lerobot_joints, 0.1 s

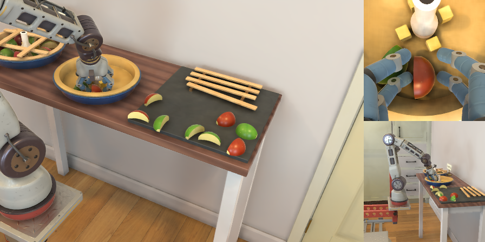R joints 17 -16 139 28 41 22, 663 -23 41, 39 20 -90, 54 -84 4, 34, tips 19 -25 147, 18 25 147, -18 26 146, -18 -26 147. Torso joints 199. Base. Camera -177 -669 683, 75 30 -60, 42 -91 7
{"j1.pos": 16.6, "j2.pos": -16.4, "j3.pos": 139.4, "j4.pos": 27.7, "j5.pos": 41.0, "j6.pos": 21.6, "grip.pos": 27, "thumb_x.pos": 18.8, "thumb_y.pos": -24.8, "thumb_z.pos": 146.5, "index_x.pos": 18.4, "index_y.pos": 24.8, "index_z.pos": 146.7, "middle_x.pos": -18.4, "middle_y.pos": 25.6, "middle_z.pos": 146.5, "ring_x.pos": -18.4, "ring_y.pos": -25.6, "ring_z.pos": 146.6, "t1.pos": 198.8, "forward.pos": 0.0, "left.pos": 0.0, "turn_left.pos": 0.0}

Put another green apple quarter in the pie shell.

{"j1.pos": 16.6, "j2.pos": -17.1, "j3.pos": 138.5, "j4.pos": 27.0, "j5.pos": 42.4, "j6.pos": 22.6, "grip.pos": 27, "thumb_x.pos": 18.9, "thumb_y.pos": -24.7, "thumb_z.pos": 146.6, "index_x.pos": 18.4, "index_y.pos": 24.7, "index_z.pos": 146.7, "middle_x.pos": -18.4, "middle_y.pos": 25.2, "middle_z.pos": 146.6, "ring_x.pos": -18.4, "ring_y.pos": -25.1, "ring_z.pos": 146.7, "t1.pos": 198.8, "forward.pos": 0.0, "left.pos": -0.1, "turn_left.pos": 0.0}
